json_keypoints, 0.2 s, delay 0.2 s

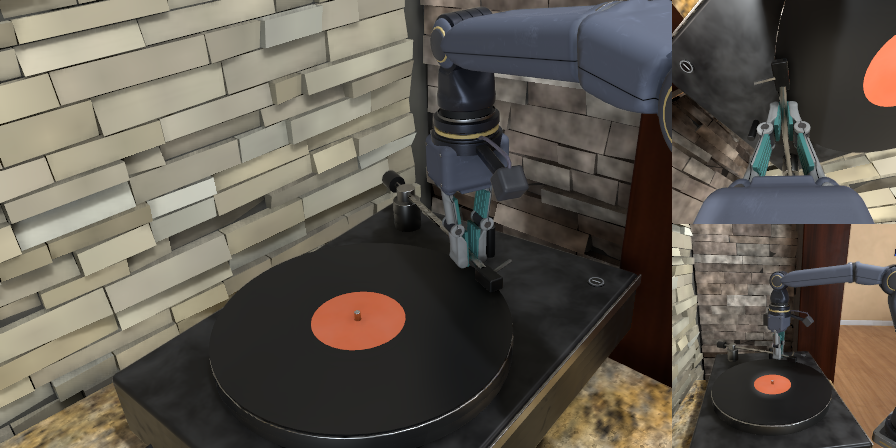R 470 206 165, 0 0 -100, -44 90 0, 8. Camera -136 204 535, 86 21 -47, 18 -98 -11
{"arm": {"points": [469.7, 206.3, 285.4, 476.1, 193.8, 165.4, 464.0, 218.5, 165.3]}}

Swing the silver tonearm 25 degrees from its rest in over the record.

{"arm": {"points": [468.7, 208.3, 285.3, 479.7, 185.9, 165.3, 457.7, 231.5, 165.4]}}
